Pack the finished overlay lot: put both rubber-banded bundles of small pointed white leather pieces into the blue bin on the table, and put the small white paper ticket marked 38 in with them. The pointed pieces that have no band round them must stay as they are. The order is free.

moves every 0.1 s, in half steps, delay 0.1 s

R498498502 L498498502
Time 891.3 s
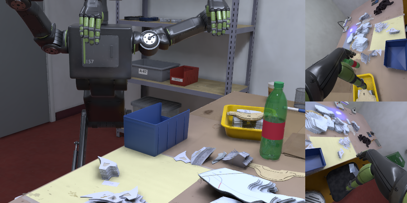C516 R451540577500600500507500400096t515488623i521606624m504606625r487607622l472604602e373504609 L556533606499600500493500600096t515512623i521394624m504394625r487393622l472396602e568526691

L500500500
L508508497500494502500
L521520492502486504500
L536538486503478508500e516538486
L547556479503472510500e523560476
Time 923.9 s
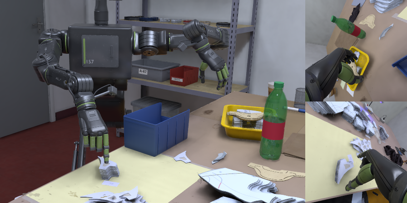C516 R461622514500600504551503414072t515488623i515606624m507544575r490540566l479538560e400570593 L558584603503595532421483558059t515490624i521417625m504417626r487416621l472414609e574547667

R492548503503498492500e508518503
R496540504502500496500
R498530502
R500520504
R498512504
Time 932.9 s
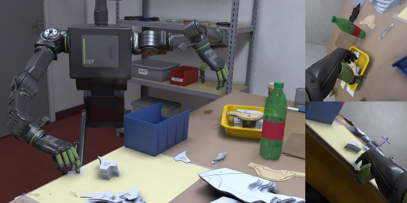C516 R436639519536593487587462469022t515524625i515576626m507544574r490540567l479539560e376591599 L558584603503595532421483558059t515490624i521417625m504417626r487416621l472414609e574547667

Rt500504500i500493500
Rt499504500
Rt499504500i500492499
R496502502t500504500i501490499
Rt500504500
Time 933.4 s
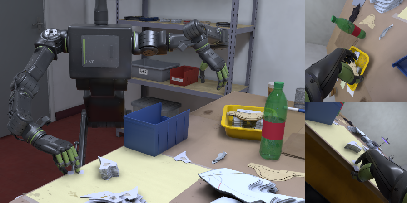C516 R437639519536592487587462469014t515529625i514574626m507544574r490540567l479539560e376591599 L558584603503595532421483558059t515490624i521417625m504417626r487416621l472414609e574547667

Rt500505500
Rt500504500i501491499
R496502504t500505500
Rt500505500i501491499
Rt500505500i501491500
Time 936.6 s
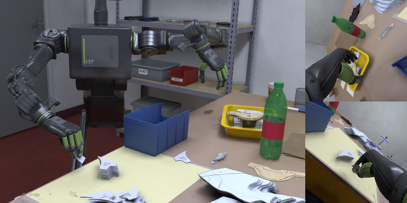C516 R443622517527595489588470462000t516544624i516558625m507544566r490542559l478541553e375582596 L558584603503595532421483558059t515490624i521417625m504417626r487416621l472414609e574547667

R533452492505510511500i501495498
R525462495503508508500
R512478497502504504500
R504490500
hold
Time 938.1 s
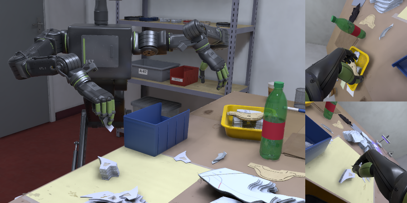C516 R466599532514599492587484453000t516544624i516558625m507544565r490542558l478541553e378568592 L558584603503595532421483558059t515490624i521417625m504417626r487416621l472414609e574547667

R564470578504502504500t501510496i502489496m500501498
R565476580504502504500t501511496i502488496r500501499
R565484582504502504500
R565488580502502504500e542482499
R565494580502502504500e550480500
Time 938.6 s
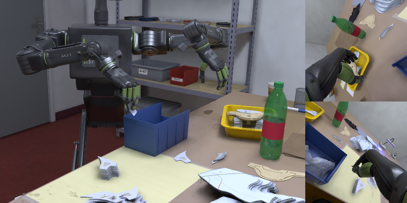C516 R484593553510599494586489451000t516544624i516558625m507545563r490543556l478542551e386563591 L558584603503595532421483558059t515490624i521417625m504417626r487416621l472414609e574547667

R567498582504502504500
R567498582504502504500e562474505
R565498582504502504500e560450507
R565504580504502504500e563448513
R560518573504502504500e567476516
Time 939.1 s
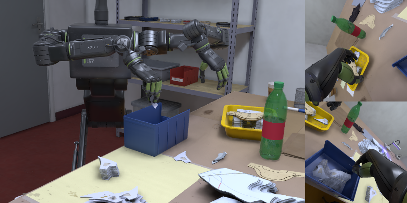C516 R503593575505600497586494449000t516544624i516558625m507545563r490543556l478542551e400555591 L558584603503595532421483558059t515490624i521417625m504417626r487416621l472414609e574547667

R542548553e549516514 Le500498502
R523574531e529540509 Le500498502
R507592513e515562506
R502578504e507560507
R496572502e503550506
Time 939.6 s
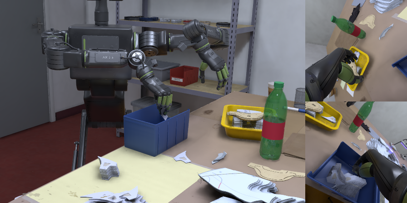C516 R511611585503600498586497448000t516544624i516558625m507545563r490543556l478542551e411560594 L558584603503595532421483558059t515490624i521417625m504417626r487416621l472414609e574547667

R498562502e503546508
R498556502e503552510
R498544502e503544510
R498530500e503528508
R496522502
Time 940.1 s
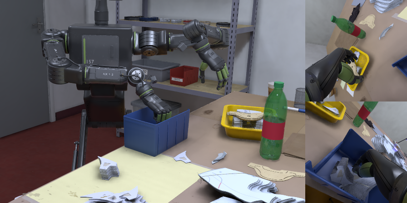C516 R511627585503600498585496448000t516544624i516558625m507545563r490543556l478542551e411573596 L558584603503595532421483558059t515490624i521417625m504417626r487416621l472414609e574547667

R498510504
R498502502
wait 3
Rt500504498i501494498m500500502r500499501l500499501
Rt500491500i500504500m499499504r500499504l501499502
Rt499481500i499511500m499499506r500496507l501498507
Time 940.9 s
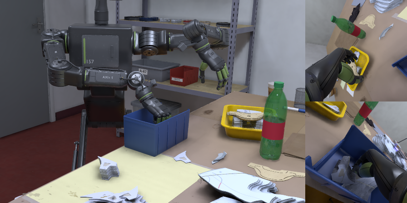C516 R511629585503600498585496448000t516544624i516558625m507545564r490543557l478541552e411575597 L558584603503595532421483558059t515490624i521417625m504417626r487416621l472414609e574546667

Rt499480501i499513501m500499508r500498508l501499505
Rt500487500i499508500m500499506
Rt500495500m500499504r500500502l500500502
Rt500499500m500500502r500500501
R498496502
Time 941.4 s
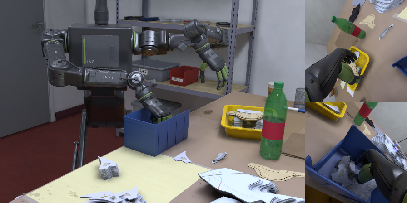C516 R511629585503600498585496448017t515524624i515569625m506543573r490540565l478540558e411575597 L558584603503595532421483558059t515490624i521417625m504417626r487416621l472414609e574546667

R498486502l500500501
R498474502
R498460502
R498446502l501499501
R498432502
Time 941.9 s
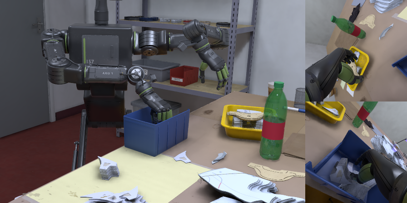C516 R511623585503600498585496448018t515524624i515569625m506544574r490540566l478540559e411573596 L558584603503595532421483558059t515490624i521417625m504417626r487416621l472414609e574546667

R500420502
R500410500e507440493
R498408498e507418493
R493416489e502424496
R490426481e498432500
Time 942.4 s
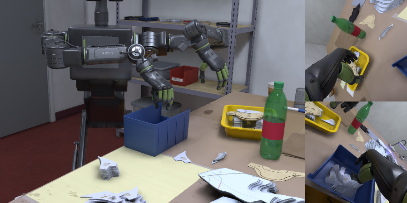C516 R511601584503600498586496448018t515524624i515569625m506544574r490540566l479539560e411558594 L558584603503595532421483558059t515490624i521417625m504417626r487416621l472414609e574547667

R489438473e494446501
R488454468e496468502
R489460471e500472502
R491466475e498468504
R490476481e502478502
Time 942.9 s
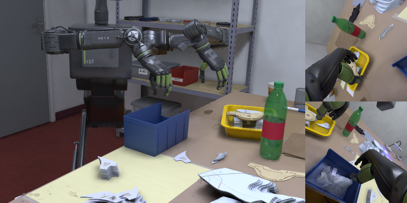C516 R509587577503600498586496448018t515524624i515569625m506544574r490540566l479539560e409545594 L558584603503595532421483558059t515490624i521417625m504417626r487416621l472414609e574546667

R491482487
R494488495
hold
hold
hold
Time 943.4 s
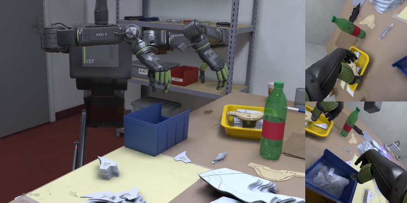C516 R508584574503600498586496448018t515524624i515569625m506544574r490540566l479539560e408542594 L558584603503595532421483558059t515490624i521417625m504417626r487416621l472414609e574546667

hold
R498498502
hold
hold
hold
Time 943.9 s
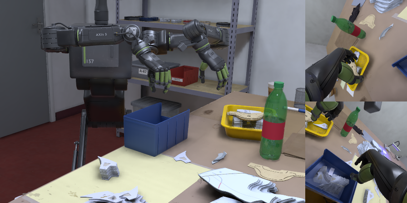C516 R508584574503600498586496448018t515524624i515569625m506544574r490540566l479539560e408542594 L558584603503595532421483558059t515490624i521417625m504417626r487416621l472414609e574546667

done
